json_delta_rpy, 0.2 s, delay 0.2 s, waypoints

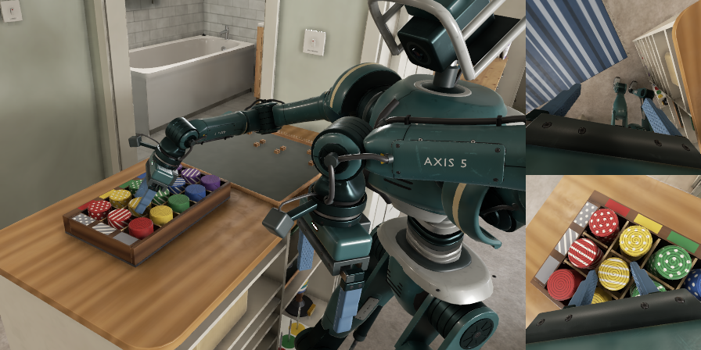R 577 -330 70, 52 -3 -85, -5 -100 0, 59. L 370 259 252, 0 0 -100, 0 -100 0, 110. Base. Camera 609 661 659, -30 -84 -46, -95 31 6

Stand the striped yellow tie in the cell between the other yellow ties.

{"right": {"position": {"x": 0.0, "y": 0.0, "z": 15.0}, "rotation": {"roll": 0.0, "pitch": 0.1, "yaw": -0.1}, "grip": 0.56}, "left": {"position": {"x": 0.1, "y": 0.0, "z": 0.1}}, "base": {"forward": 0.2, "left": 0.2, "turn_left": 0.1}}
